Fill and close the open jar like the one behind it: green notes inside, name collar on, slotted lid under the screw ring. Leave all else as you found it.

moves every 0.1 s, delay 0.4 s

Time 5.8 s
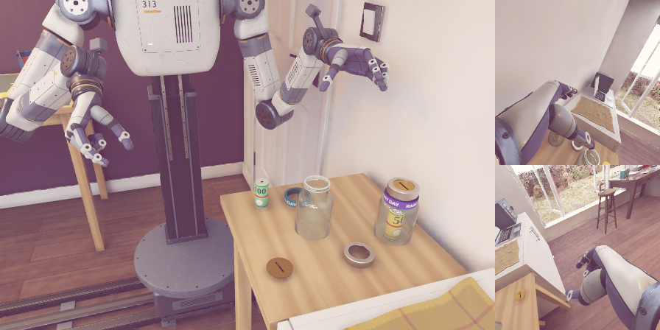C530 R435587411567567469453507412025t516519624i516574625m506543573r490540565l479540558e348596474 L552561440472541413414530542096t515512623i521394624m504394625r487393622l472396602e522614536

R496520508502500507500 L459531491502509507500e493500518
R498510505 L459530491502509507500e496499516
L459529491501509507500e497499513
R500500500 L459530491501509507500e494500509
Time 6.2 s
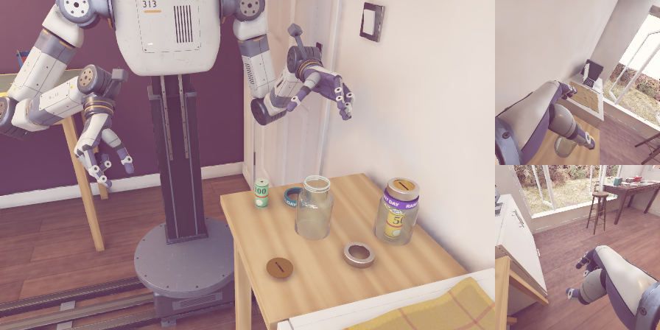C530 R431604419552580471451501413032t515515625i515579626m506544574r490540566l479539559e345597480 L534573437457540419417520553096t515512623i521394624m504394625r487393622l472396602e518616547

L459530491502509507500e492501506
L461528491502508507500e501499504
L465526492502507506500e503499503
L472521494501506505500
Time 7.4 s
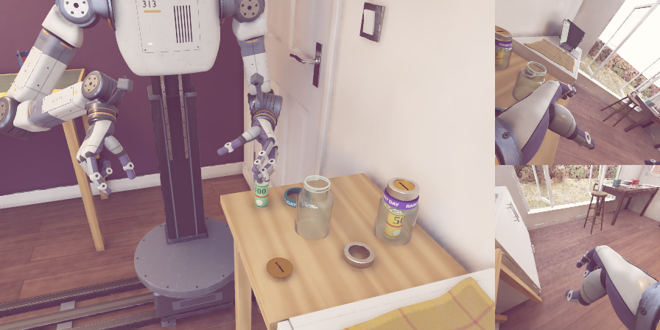C530 R430608421549583473451500413035t515512625i515581626m506544574r490540566l479539560e345598481 L496600429430531436433500574096t515512623i521394624m504394625r487393622l472396602e513616556

B500500520
B500499533
B500499545
B500499555
B500499564
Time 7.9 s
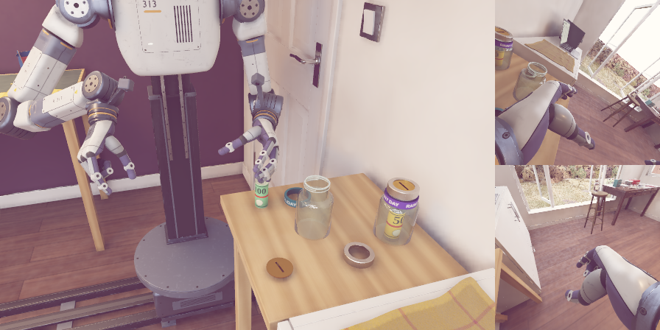C530 R431608421549583473452500413035t515512625i515581626m506544574r490540566l479539560e345598480 L497600429430531435432500573096t515512623i521394624m504394625r487393622l472396602e513616556

B500498570
B500498574
L499500500 B499499576
B499499575
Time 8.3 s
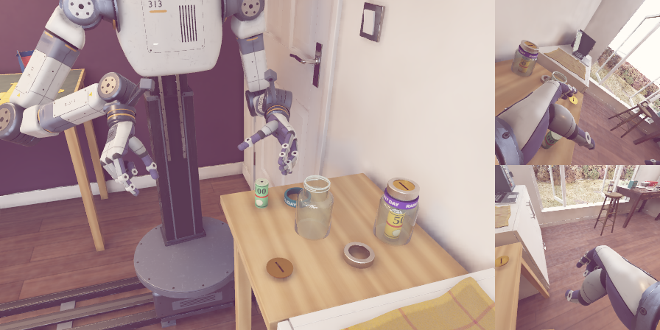C530 R447608420552583479463500407035t515512625i515581626m506544574r490540566l479539560e354598469 L511600438439531427423500564096t515512623i521394624m504394625r487393622l472396602e511616566

B500499570
B500499563
B500499555
B499499545
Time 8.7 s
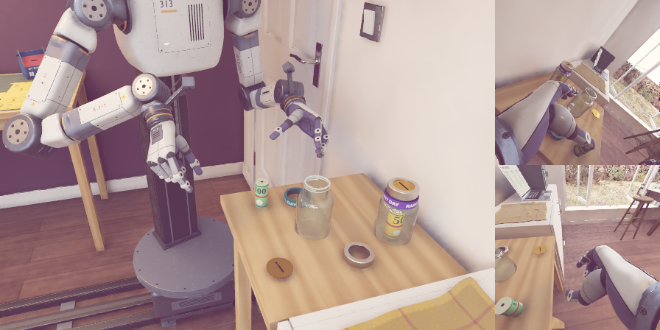C530 R474608425555583491484500401035t515512625i515581626m506544574r490540566l479539560e373598452 L532600456457531415411500546096t515512623i521394624m504394625r487393622l472396602e504616581

B499500533
B500500521
hold
hold
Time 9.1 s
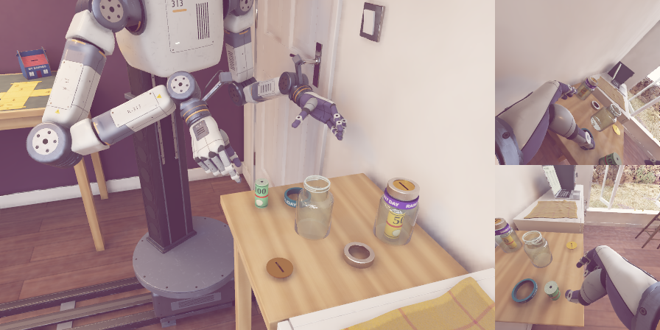C530 R496608434556583502504500400035t515512625i515581626m506544574r490540566l479539560e392598441 L547600476474531409404500527096t515512623i521394624m504394625r487393622l472396602e495616593

hold
hold
hold
hold
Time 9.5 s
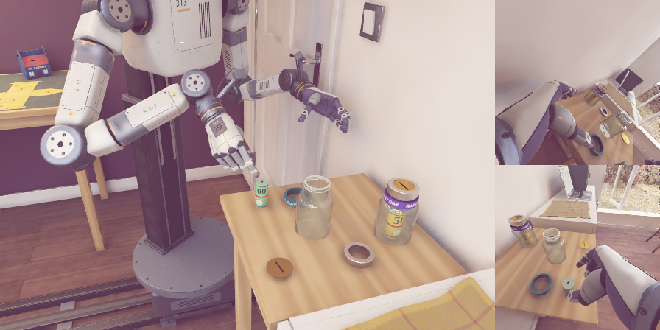C530 R504608439555583506511500401035t515512625i515581626m506544574r490540566l479539560e399598438 L552600484481531407402500520096t515512623i521394624m504394625r487393622l472396602e492616597

hold
hold
R500501500
R503510501
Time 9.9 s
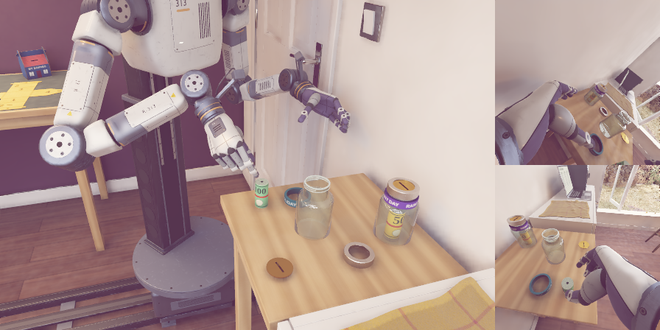C530 R503608439556583506511500401035t515512625i515581626m506544574r490540566l479539560e399598438 L551600484481531407402500521096t515512623i521394624m504394625r487393622l472396602e492616597

R507519502
R510526502
R510527502
R508522502
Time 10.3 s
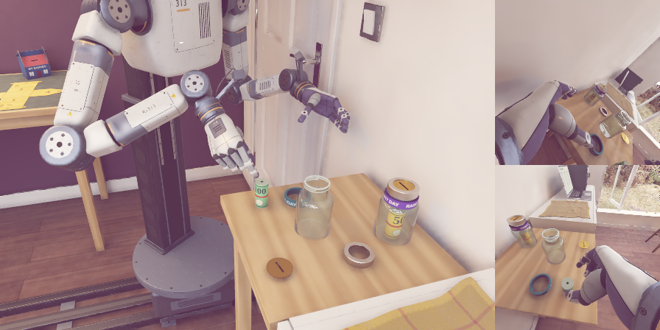C530 R503609439556583506511500401035t515512625i515581626m506544574r490540566l479539560e399598438 L552600484481531407402500521096t515512623i521394624m504394625r487393622l472396602e492616597

R505515502
R502508501
R501503500e500499498
hold
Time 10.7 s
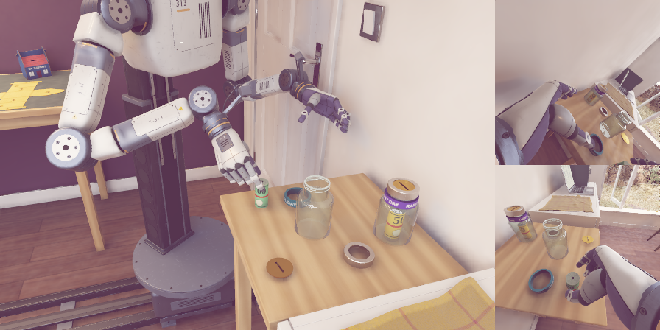C530 R507619439555583506511500401035t515512625i515581626m506544574r490540566l479539560e399600442 L552600484481531407402500521096t515512623i521394624m504394625r487393622l472396602e492616597

hold
hold
R500500500t500507500i500495500
hold
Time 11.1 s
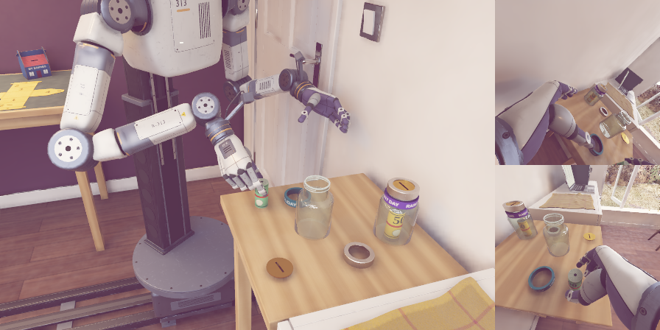C530 R508622440556583506511500401035t515512625i515581626m506544574r490540566l479539560e400601443 L552600484481531407402500521096t515512623i521394624m504394625r487393622l472396602e492616597

Ri500495500
Rt500505500i500494500
Rt500505500i500494500
Rt500505500i500494500
Rt500506500i500494500
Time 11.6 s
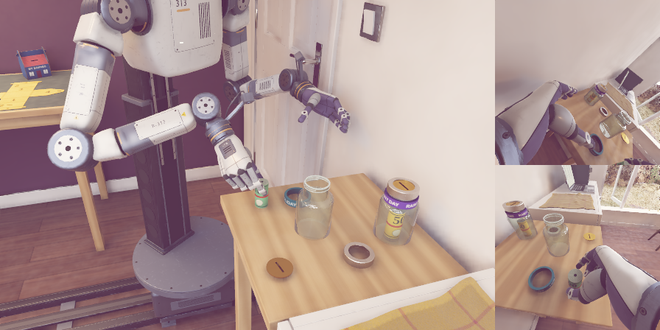C530 R508622440556583506511500401027t515518625i515577626m506544574r490540566l479539560e400601442 L552600484481531407402500521096t515512623i521394624m504394625r487393622l472396602e492616597

Rt500506500i500494500
Rt500506500
Rt501506498i501494498
Rt501511497i502488497m500500497r500500497l500500498
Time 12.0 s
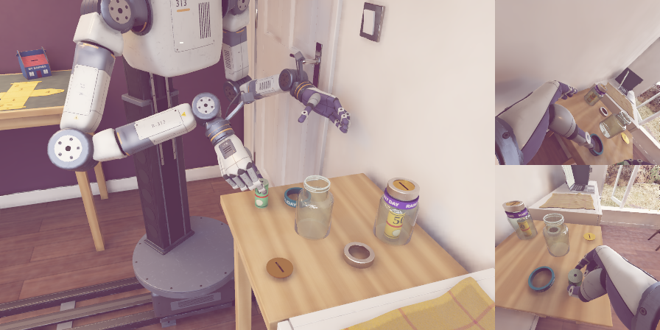C530 R508622440556583506511500401018t515523625i515570626m506544574r490540566l479539560e400601442 L552600484481531407402500521096t515512623i521394624m504394625r487393622l472396602e492616597

Rt501515495i502484495l501500497
R500496500m500500497r500500497
R500489500t501515496m500500497r500500497l501501497
R504477497i502485496m500500497
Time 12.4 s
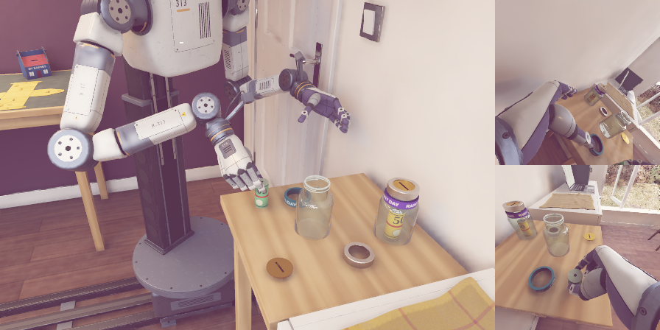C530 R508622440556583506511500401015t515526625i515568626m506544574r490540566l479539560e400601442 L552600484481531407402500521096t515512623i521394624m504394625r487393622l472396602e492616597

R509464492m500500497r500500497l500500498
R514453488m500500497r500500497l500500498e529492483
R516450486e534489481
R517449484m500500497r499501497l500501498e537487482
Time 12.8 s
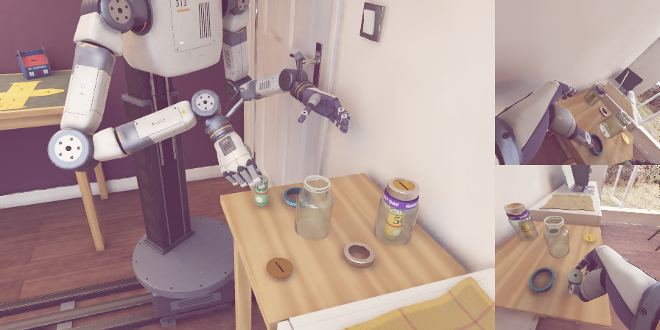C530 R508619440555583506511500401014t515526624i515567625m506544569r490540562l479540556e400601442 L552600484481531407402500521096t515512623i521394624m504394625r487393622l472396602e492616597

R518450484e539486484
R522457480e538484485
R530469474t502516496m500501498r500501499l500501499e535484488
R534484469e529486492
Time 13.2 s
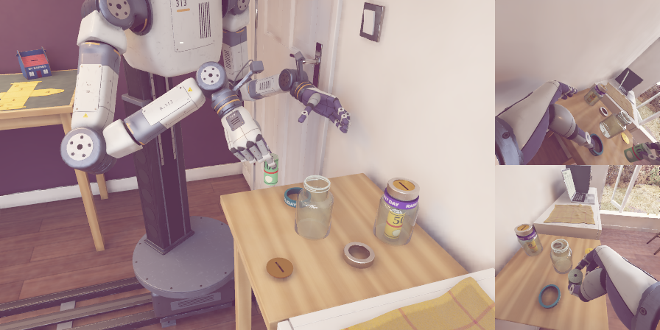C530 R514600434556583506511500401014t515526624i515567625m506544566r491540559l479540553e411598436 L552600484481531407402500521096t515512623i521394624m504394625r487393622l472396602e492616597

R535500469e522491496
R529507474r500502499e515495499
R519508483e509497500
R510505491
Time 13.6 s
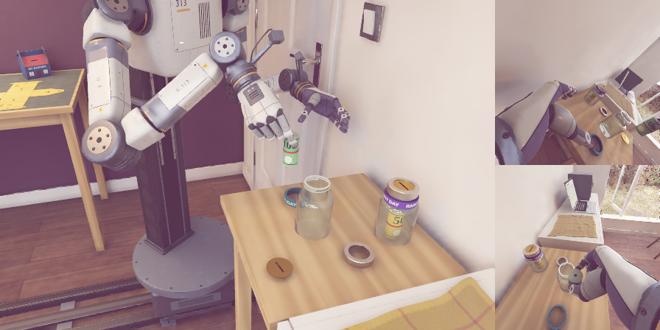C530 R525584425555583506511500401015t515526624i515567625m506544563r490541557l478541552e427592430 L552600484481531407402500520096t515512623i521394624m504394625r487393622l472396602e492616597

R504503496
R502501499
hold
hold
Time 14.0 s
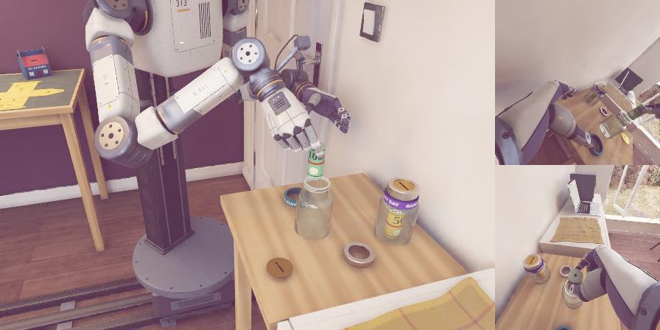C530 R535586416555583507511500401015t515526624i515567625m506545562r490543556l478542551e434589429 L552600484481531407402500521096t515512623i521394624m504394625r487393622l472396602e492616597

hold
R500508499
R500518499
R500526499
R500529500
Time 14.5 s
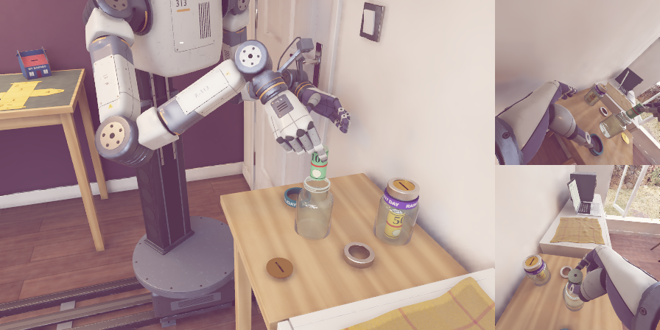C530 R536586415555583506511500401015t515526624i515567625m506545562r490543556l478542551e435589429 L552600484481531407402500521096t515512623i521394624m504394625r487393622l472396602e492616597

R500525500
R500519500
R500510500
hold
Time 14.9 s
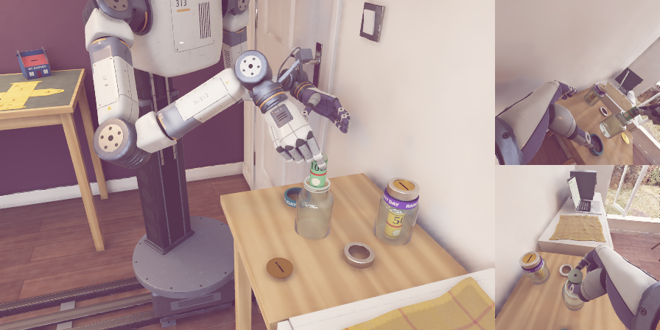C530 R536593415555583506511500401015t515526624i515567625m506545562r490543556l478542551e433591431 L552600484481531407402500521096t515512623i521394624m504394625r487393622l472396602e492616597

hold
Rt501512497i501489497
Rt500504499i500496499
Rt500499500i500501500
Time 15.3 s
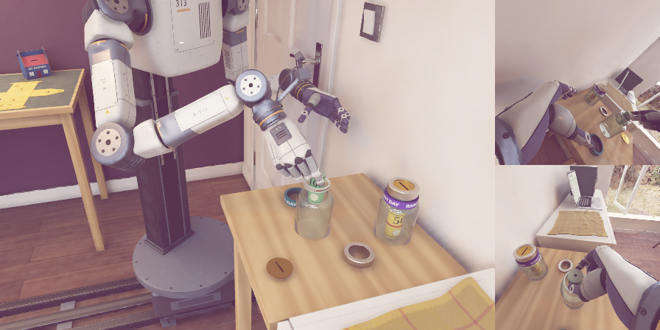C530 R536601415555583506511500401015t515526624i515567625m506545562r490543556l478542551e430594433 L552600484481531407402500521096t515512623i521394624m504394625r487393622l472396602e492616597

Rt500497500i501503500
Rt500495500i500505500
Rt500484500i500516500m500499505r500498504l501498502
Rt500474500i500526500m500499506r500499503l500499503
Rt500478500m500500507r500498506l500498506
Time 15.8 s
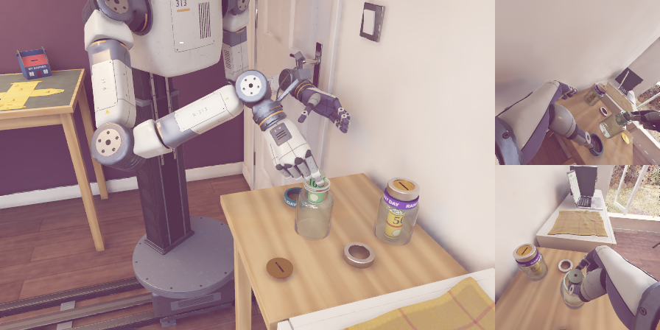C530 R536601415556583506511500401017t515525624i515569625m506545562r490543556l478542551e430594433 L552600484481531407402500521096t515512623i521394624m504394625r487393622l472396602e492616597

Rm500500506r500499504
Rm500500505r500500504l500500503
Rr500500502l501500502
Rm500500502r500500502
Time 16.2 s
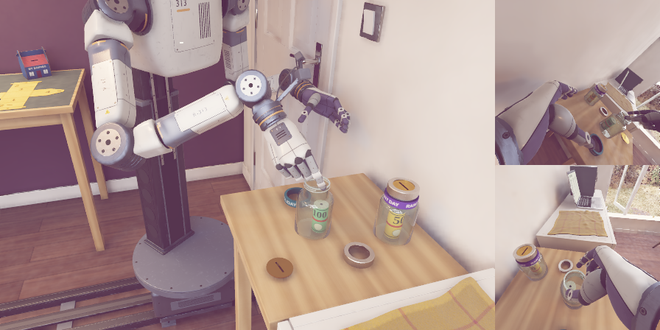C530 R536601415556583506511500401041t515509625i515586626m506544567r490542559l478540553e430594433 L552600484481531407402500521096t515512623i521394624m504394625r487393622l472396602e492616597

Rr500500502
R500498500r500500502l500500501
R500496500r500499501
R500494500r500499501
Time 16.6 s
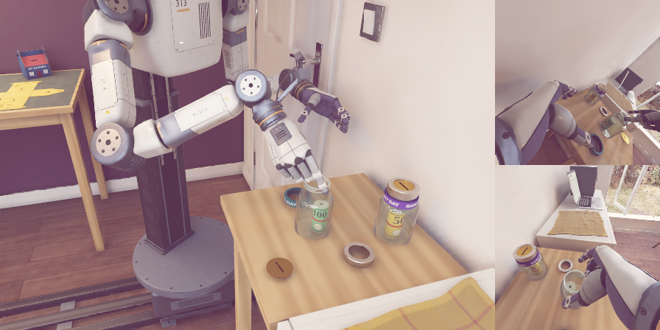C530 R536601415556583506511500401059t515496625i515597625m506544574r490541564l479539559e430594433 L552600484481531407402500521096t515512623i521394624m504394625r487393622l472396602e492616597

R499492502
R498489512500502500500e505498499
R496488524500504500500
R493490537500506501500
R492496545500508501500
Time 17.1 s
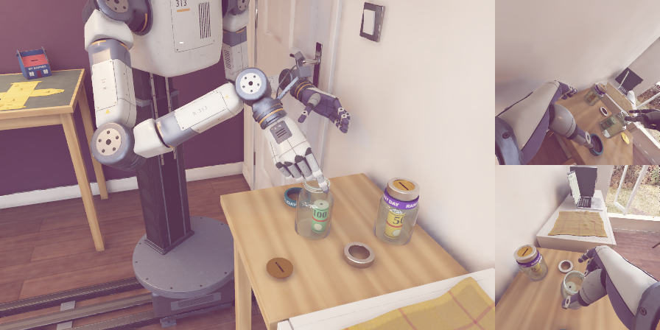C530 R536599415556583506511500401059t515496625i515597625m506544574r490540566l479539560e430594433 L552600484481531407402500521096t515512623i521394624m504394625r487393622l472396602e492616597

R492506548500509501500
R492517543500509501500e511514523
R494531532500509501500e502514521
R496540521500509501500e496515521
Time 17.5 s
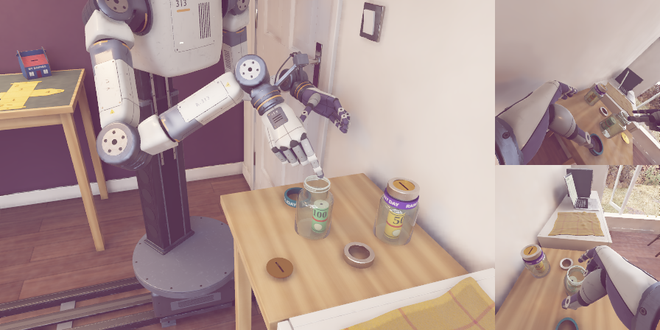C530 R534595423556583503506500400059t515496625i515597625m506544574r490540566l479539560e433595434 L552600484481531407402500521096t515512623i521394624m504394625r487393622l472396602e492616597

R498543513500508501500e493514519
R499539509500506501500e493511515
R499528505501504501500
R499516503501503500500
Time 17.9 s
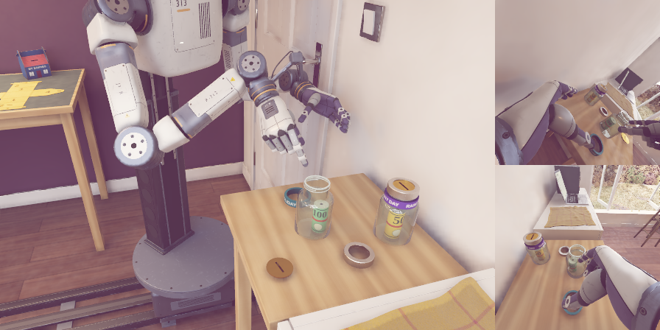C530 R531601441555584496493500400059t515496625i515597625m506544574r490540566l479539560e437601444 L552600484481531407402500521096t515512623i521394624m504394625r487393622l472396602e492616597

R499507501
R500503501
hold
hold
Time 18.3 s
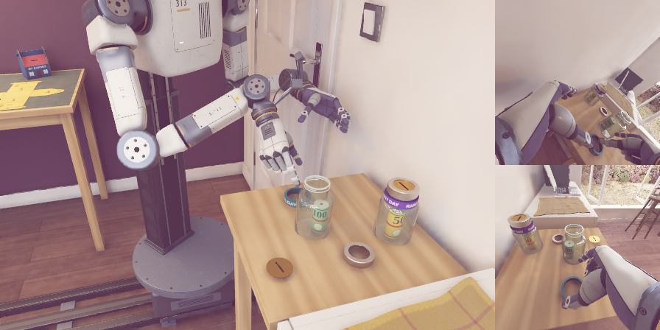C530 R531617445553584491483500401059t515496625i515597625m506544574r490540566l479539560e435605450 L552600484481531407402500521096t515512623i521394624m504394625r487393622l472396602e492616597

hold
R500507500
R501514500
R501522500
